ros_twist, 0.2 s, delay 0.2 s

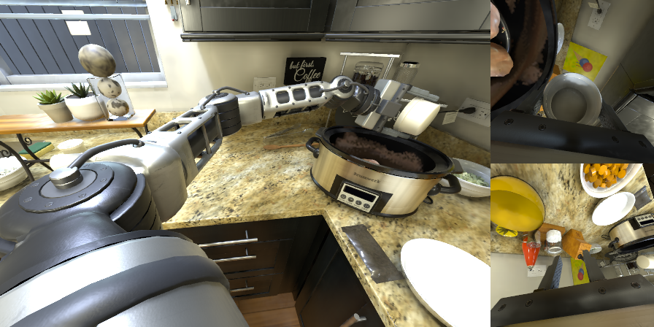R 390 -340 284, 68 19 -71, -27 96 0, 40. L 689 142 272, 67 -70 -24, 28 -7 96, 85. Base. Head 52 36. Camera 94 69 438, 50 64 -59, 79 -62 0

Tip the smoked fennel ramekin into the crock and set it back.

right_twist: {linear: {x: 0.000, y: 0.000, z: 0.000}, angular: {x: 0.00, y: 0.00, z: 0.00}}
right_gripper: {position: 0.040}
left_twist: {linear: {x: -0.152, y: 0.167, z: -0.024}, angular: {x: 1.34, y: -0.74, z: -0.26}}
left_gripper: {position: 0.072}
cmd_vel: {linear: {x: 0.000, y: 0.000}, angular: {z: 0.00}}
head: {pan: 0.00, tilt: 0.00}
